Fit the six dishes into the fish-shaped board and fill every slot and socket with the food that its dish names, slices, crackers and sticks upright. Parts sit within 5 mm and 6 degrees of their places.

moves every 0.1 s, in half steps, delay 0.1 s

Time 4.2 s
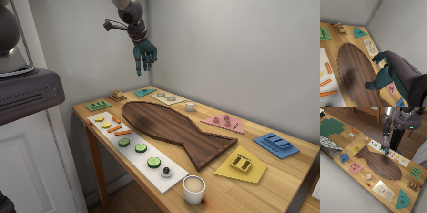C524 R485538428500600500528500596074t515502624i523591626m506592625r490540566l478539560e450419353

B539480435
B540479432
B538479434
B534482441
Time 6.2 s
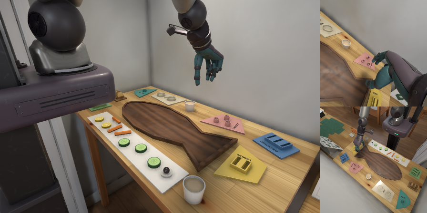C524 R541544403500600500574500568061t515510624i523586626m506586625r490540566l478539559e484422345

R539566418499576498500r500500501
R540568417499578498500i500499500e563572439
R540570417499580498500e562574454
R540568417499578498500e559572470
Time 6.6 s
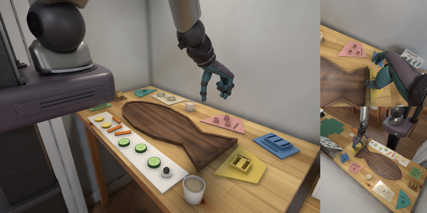C524 R548556390500600501596500529064t515507624i524587626m506587625r490540566l479539560e495433333

R540570416498580501500e557570482
R539568418498578501500e556570490
R539570418498580501500e554570496
R539568418497578499500e549570500
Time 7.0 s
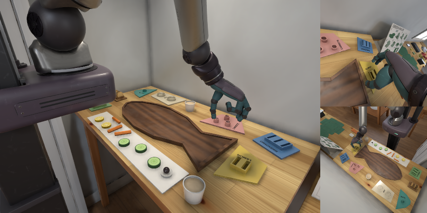C524 R555568375499600501598501481064t515507624i524587626m506587625r490540566l479539560e505445328

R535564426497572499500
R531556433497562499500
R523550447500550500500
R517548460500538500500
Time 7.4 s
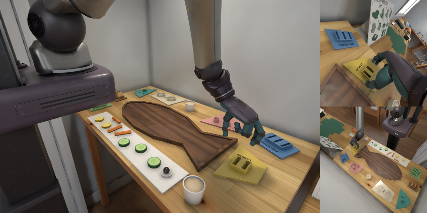C524 R561578364500600500584500446064t515507624i524587626m506587625r490540566l479539560e512457328

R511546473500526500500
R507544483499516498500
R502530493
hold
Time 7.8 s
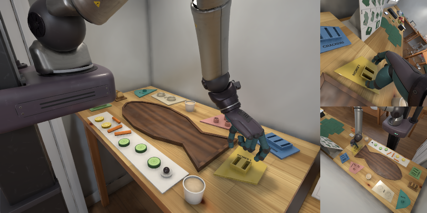C524 R564588358500600500572500430064t515507624i524587626m506587625r490540566l479539560e516464329

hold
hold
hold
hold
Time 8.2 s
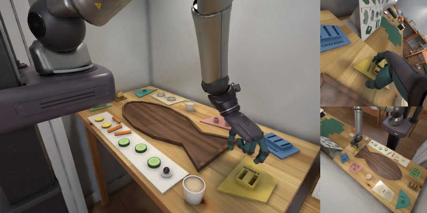C524 R564589358500600500571500430064t515507624i524587626m506587625r490540566l479539560e517466329

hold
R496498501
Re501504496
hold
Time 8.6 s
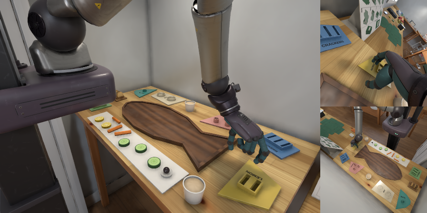C524 R564589358500600500572500430064t515507624i524587626m506587625r490540566l479539560e517466329

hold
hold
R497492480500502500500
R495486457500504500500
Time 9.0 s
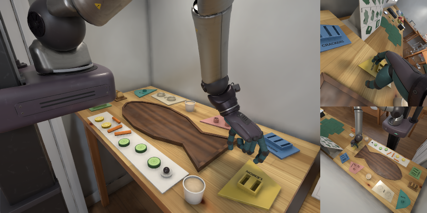C524 R564589358500600500572500430064t515507624i524587626m506587625r490540566l479539560e517467328

R494480430500506500500
R492482420500508500500
R494488424e471484460
R495496438500506500500e477494466
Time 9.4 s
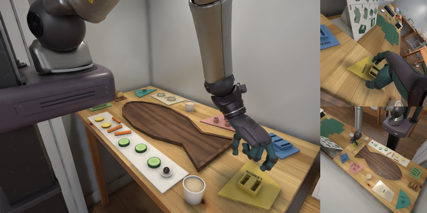C524 R563586346500600500569500427064t515507624i524587626m506587625r490540566l479539560e513463324

R495510457
R496520472
R497518486
R498510494
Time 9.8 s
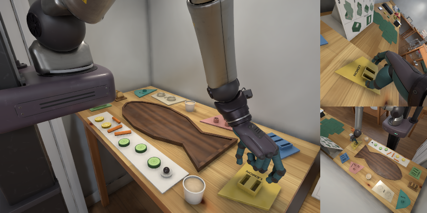C524 R563588339500600500567500426064t515507624i524587626m506587625r490540566l479539560e511463319

hold
hold
hold
R496514501498502501500
R496530501
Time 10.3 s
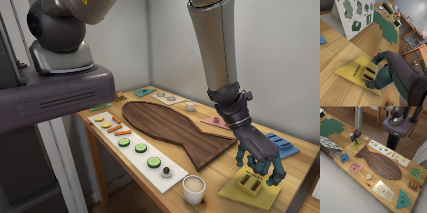C524 R563589338500600500567500426064t515507624i524587626m506587625r490540566l479539560e511464319

R496542501
R496540501t500501500i500501500
R496530501t500507500i500497500m500497500r500500499l500500499
R496518501t500505500i500496500m500495500l499500500
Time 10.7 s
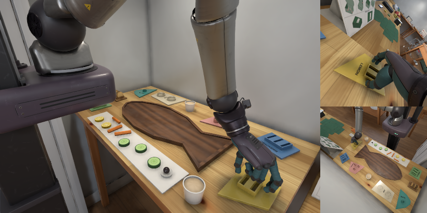C524 R563596339499600499567500426064t515507624i524587626m506587625r490540566l479539560e514469320

R498510501t500512500i500489500m500488500
Rt500511500i500489500m500488500
Rt500501500i500496500m500497500l501500500
Rt501507499i500498499m500497499l501500499
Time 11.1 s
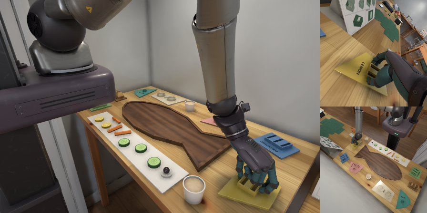C524 R563598339500600499567500425046t515516625i524578626m506577626r490540566l479539560e515472320

Rt501516497i499494499m500493498r500500497l501500497
Rt502524495i499490499m500489497
Ri499490499r500500497l501500497
R497498499t502524494i499487498m500486496r500500497l501501497
R497490499e495496491
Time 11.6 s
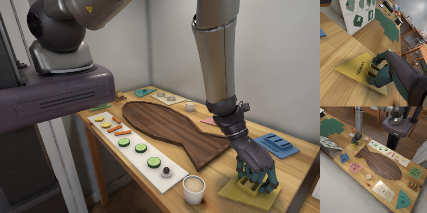C524 R563598339500600499567500426043t515519624i523577626m506577625r490540562l479539556e515472320

R497480499r500500497l500500498
R497464503500494500500r500500497l500500498
R495452508500484500500
R491452516502468499500
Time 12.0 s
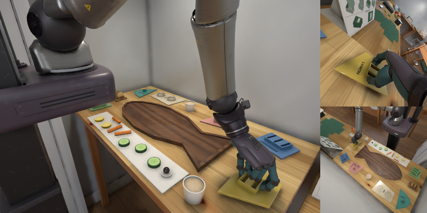C524 R563595339499600499568500427042t515519624i524577626m506577625r491540559l479540553e514470319

R487464524503454501500r499501498l500501498
R483478529501438502500e474472482
R481486535501428502500e472478476
R478490540501420502500t501524494r500502499l500501499e473488472
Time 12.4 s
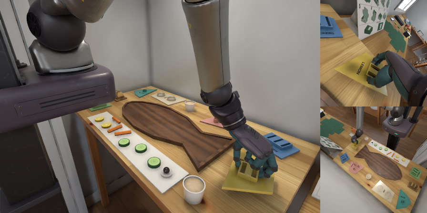C524 R561589343499600500586501449042t515519624i524577626m506577625r490541557l479541551e510462318

R478490540501418502500
R479492542501418502500
R479492542501418502500
R479492542501418502500
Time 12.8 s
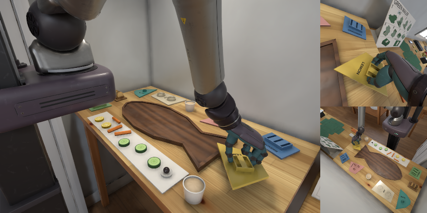C524 R558588350498600499600502496042t515519624i524577626m506577625r490542556l478542551e505460313

R478490540501416502500
R478490540501418502500
R478490540501418502500
R479492542501418502500
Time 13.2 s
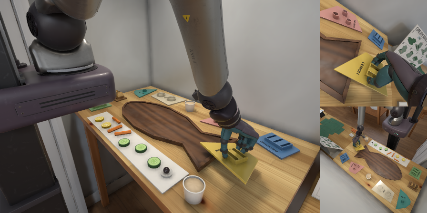C524 R554587357497600497589504545042t515519624i524577626m506577625r490542556l478542551e502459309

R478492540500418500500
R479492542500418500500
R478492540498418501500e507522495
R481492541498418501500e515520505
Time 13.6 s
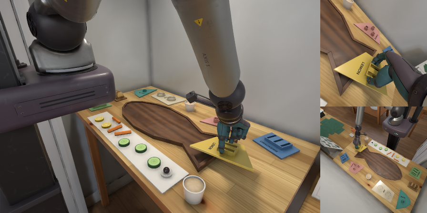C524 R551586364498600496557505582042t515519624i524577626m506577625r490542556l478542551e500462305

R479490542498418501500e522520513
R479490542500418500500e526522518
R479490542498418501500e530522523
R477492542498418501500e534522530
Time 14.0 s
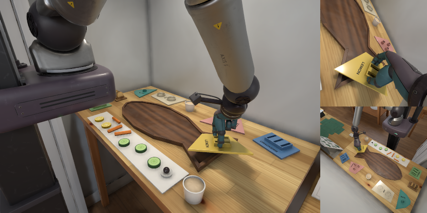C524 R548585371501600494510506599042t515519624i524577626m506577625r490542556l478542551e504466307

R479490542498418501500e536520536
R477492538498422501500e535516538
R479494535500428500500e534516541
R483498529500440500500e531514538
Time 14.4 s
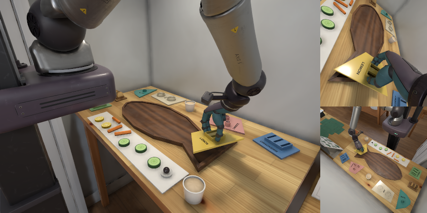C524 R544584378504600494462507592042t515519624i524577626m506577625r490542556l478542551e510469313

R485506524500452500500e527518533
R489520517499468498500
R493530509499482498500
R495524504
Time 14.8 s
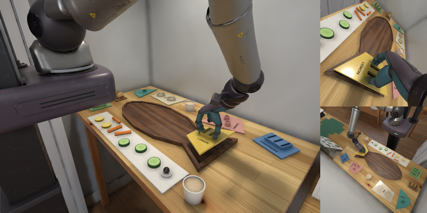C524 R543587382506600495438507578042t515519624i524577626m506577625r490542556l478542551e514473318

R496510501500496500500
hold
hold
hold
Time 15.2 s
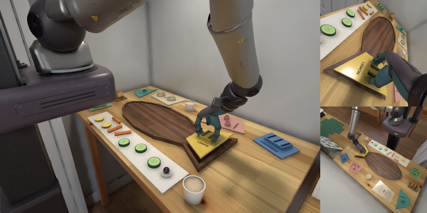C524 R542589382506600495436507577042t515519624i524577626m506577625r490542556l478542551e516475320

R498504501498502501500
R498512501
R498516501498502501500
R496516501
R494510502
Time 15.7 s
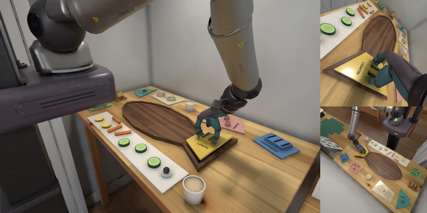C524 R542592382505600494437508577042t515519624i524577626m506577625r490542556l478542551e517476320

R491504505501500502500
R495502504503500503500
R496504501506500506500
R501506496509500507500
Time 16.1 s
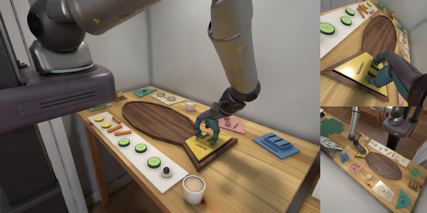C524 R542593383504600495437506577042t515519624i524577626m506577625r490542556l478542551e517478321

R501506496509500507500
hold
hold
R498498501
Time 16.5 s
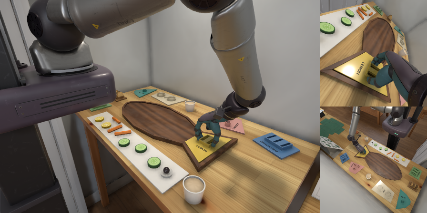C524 R542595383500600500437500577042t515519624i524577626m506577625r490542556l478542551e517483319

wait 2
R497498499t502518496i500491498m499490497r500501500
Rt500506499i500497499m500496499
R497496499t500499500i500501500m500501500r500499500
R497492499t500497500i500503500m500503500r500499500
R498486501t500496500i500505500m500505500
R499480503500502500500t500484500i500515500m500515500r500499504l500499503
